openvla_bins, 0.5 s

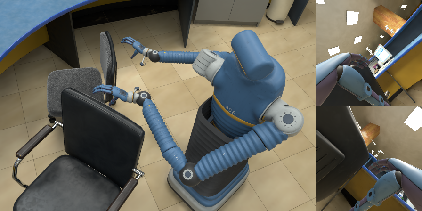R -227 -409 2195, -72 2 70, -45 -78 -44, 116, tips 15 -27 139, 23 111 142, 6 111 142, -10 112 137. L -313 -48 1690, -86 27 43, 50 58 65, 116, tips 15 27 139, 23 -111 142, 6 -111 142, -11 -112 138. Camera 2123, 8 -63 -77

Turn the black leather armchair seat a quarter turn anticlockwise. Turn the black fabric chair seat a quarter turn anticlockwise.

148 129 128 128 128 128 255 128 128 128 128 128 128 128 128 128 128 128 128 144 118 136 128 128 128 255 128 128 128 128 128 128 128 128 128 128 128 128
